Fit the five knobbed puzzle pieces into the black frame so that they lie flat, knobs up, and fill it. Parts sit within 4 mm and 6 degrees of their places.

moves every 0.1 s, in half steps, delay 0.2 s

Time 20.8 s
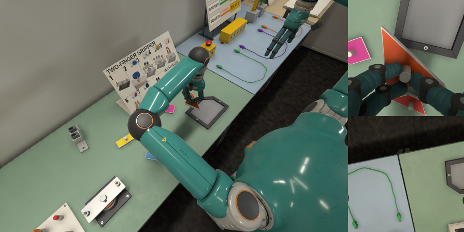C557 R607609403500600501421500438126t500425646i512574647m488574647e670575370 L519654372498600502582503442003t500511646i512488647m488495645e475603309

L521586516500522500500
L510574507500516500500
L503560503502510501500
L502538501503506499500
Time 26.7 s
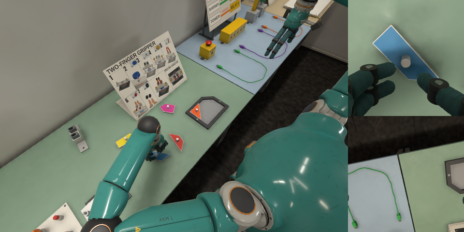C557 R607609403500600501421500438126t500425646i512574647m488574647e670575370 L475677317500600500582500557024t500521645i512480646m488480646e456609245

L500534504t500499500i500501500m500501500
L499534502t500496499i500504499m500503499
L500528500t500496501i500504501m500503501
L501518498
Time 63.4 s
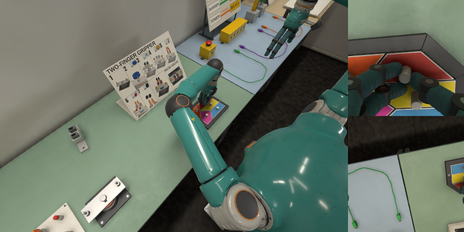C557 R607609403500600501421500438126t500425646i512574647m488574647e670575370 L539684392498600497578504562003t500511646i512488648m488494645e500616332

Lt500499500i500502499
Lt500501500i500499500m500499500
Lt500502500i500498500m500497500
Lt500504500i500497500m500496500
Lt500505500i500496500m500495500
Lt500506500i500496499m500494501
Lt500505500i500498499m500494501
Lt500504500i500500499
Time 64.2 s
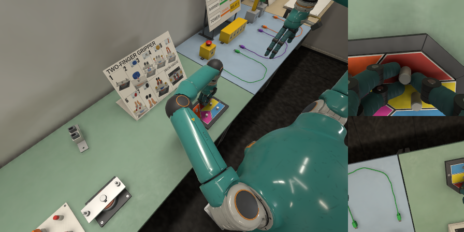C557 R607609403500600501421500438126t500425646i512574647m488574647e670575370 L539685392498600497578504562009t500514645i512485648m488491645e500616332

Lm500497501
L500498500t500507501i500497500m500494501
L500486500
L500468500t500505500
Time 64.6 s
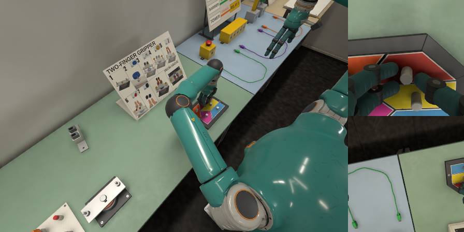C557 R607609403500600501421500438126t500425646i512574647m488574647e670575370 L539685392498600497578504562017t500518645i512483647m488485646e500616332

L498440499t500499500
L496416498501500498500
L495400498
L491396496503500499500t500503500i500495500m500495500
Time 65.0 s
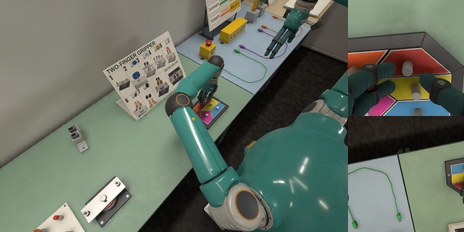C557 R607609403500600501421500438126t500425646i512574647m488574647e670575370 L539678392498600497578504562026t500524646i512480647m488480647e499612332

L489400495503500497500t500512500i500487500m500487500
L492410494t500517500i500482500m500482500e502448481
L493432495501500498500e505462489
L496456498
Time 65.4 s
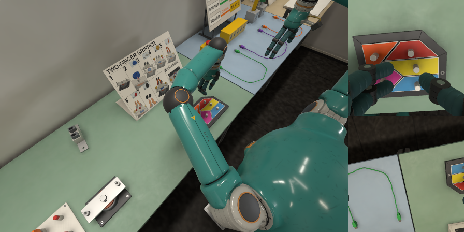C557 R607609403500600501421500438126t500425646i512574647m488574647e670575370 L537656391499600499578501562032t500525646i512476647m488476647e499602328

L496482498
hold
hold
L500500500
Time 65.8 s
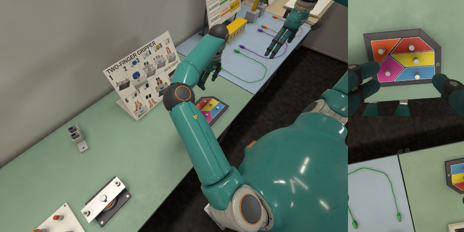C557 R607609403500600501421500438126t500425646i512574647m488574647e670575370 L536645390500600500579500562059t500539646i512462647m488462647e499596326

hold
hold
hold
hold
